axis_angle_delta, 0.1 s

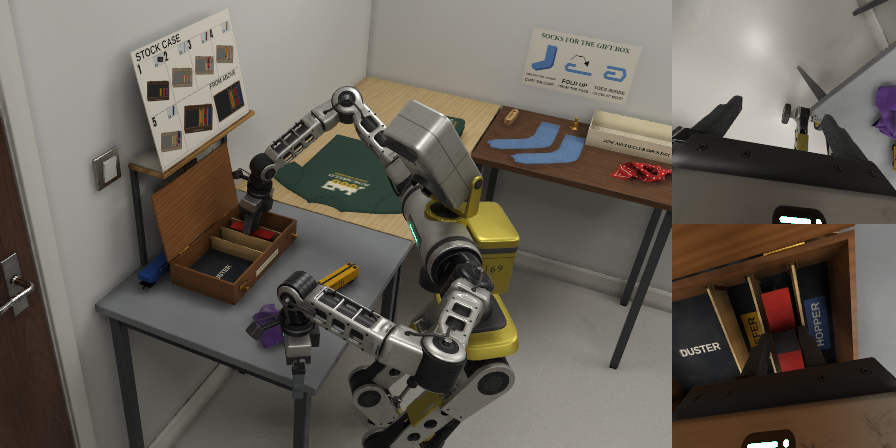R 484 -367 66, 17 -10 -98, -54 -84 0, 39. L 424 315 161, 0 0 -100, 0 -100 0, 110. Base. Camera 548 1336 1199, -15 -82 -55, -99 14 6

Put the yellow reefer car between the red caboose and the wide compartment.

right position: 0.0 0.0 0.3; rotation: 0.44 0.85 0.30 0.1; gripper: 4.6
base: 0.0 0.0 0.0
